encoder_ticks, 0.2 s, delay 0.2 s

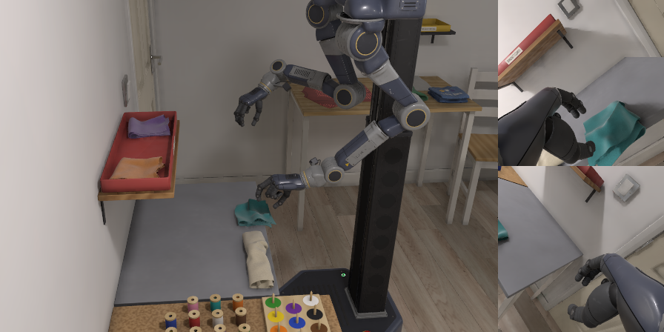R joints 45 -21 -4 114 44 -75 -72, 345 -244 203, 19 8 -98, 89 41 20, 39, tips 15 20 124, 24 74 125, 6 74 125, -10 41 66, -22 39 59. L joints 9 -37 -12 80 1 25 -9, 310 130 71, 52 -2 -85, -85 5 -52, 48, tips 15 -15 124, 24 -78 125, 7 -78 125, -10 -40 66, -21 -39 60. Torso joints 760. Base. Camera 515 1616 942, -8 -89 -44, -100 9 0
2566,1806,2006,3346,2553,1198,1225,39,15,20,124,24,74,125,6,74,125,-10,41,66,-22,39,59,2156,1628,1910,2954,2056,2331,1951,48,15,-15,124,24,-78,125,7,-78,125,-10,-40,66,-21,-39,60,760,0,0,2048

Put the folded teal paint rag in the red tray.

2566,1807,2006,3346,2554,1198,1225,39,15,20,124,24,74,125,6,74,125,-10,41,66,-21,39,59,2201,1664,1866,2817,2065,2454,1929,48,15,-15,124,24,-77,125,6,-77,125,-10,-40,66,-21,-39,60,760,0,0,2048
